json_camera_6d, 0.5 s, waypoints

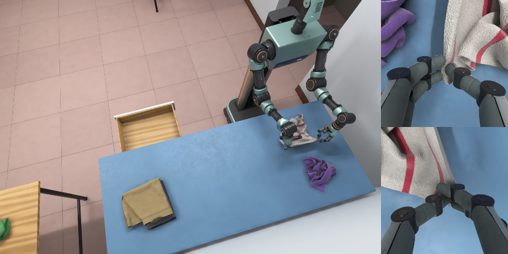R 661 121 1452, 31 47 83, -9 88 -46, 0, tips 0 1 143, 12 -2 145, -12 16 145. L 898 82 1459, -20 57 80, -32 -81 50, 0, tips 0 9 145, 12 -7 147, -12 -7 147. Base. Camera 2301, -4 -40 -91
{"right": {"position": [0.661, 0.121, 1.452], "rotation": [0.948, -0.069, -0.312, -0.088, 0.882, -0.462], "gripper": 0.000, "thumb": [0.000, 0.001, 0.143], "index": [0.012, -0.002, 0.145], "middle": [-0.012, 0.016, 0.145]}, "left": {"position": [0.898, 0.082, 1.459], "rotation": [-0.928, 0.153, -0.340, -0.316, -0.806, 0.500], "gripper": 0.000, "thumb": [0.000, 0.009, 0.145], "index": [0.012, -0.007, 0.147], "middle": [-0.012, -0.007, 0.147]}, "base": [0.000, 0.000, 0.000]}

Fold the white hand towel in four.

{"right": {"position": [0.676, 0.116, 1.401], "rotation": [0.926, -0.205, -0.318, -0.011, 0.826, -0.564], "gripper": 0.000, "thumb": [0.000, 0.009, 0.138], "index": [0.012, -0.010, 0.141], "middle": [-0.012, 0.011, 0.143]}, "left": {"position": [0.908, 0.060, 1.417], "rotation": [-0.907, 0.150, -0.394, -0.378, -0.705, 0.601], "gripper": 0.000, "thumb": [0.000, -0.005, 0.138], "index": [0.012, 0.004, 0.141], "middle": [-0.012, 0.006, 0.141]}, "base": [0.000, 0.000, 0.000]}
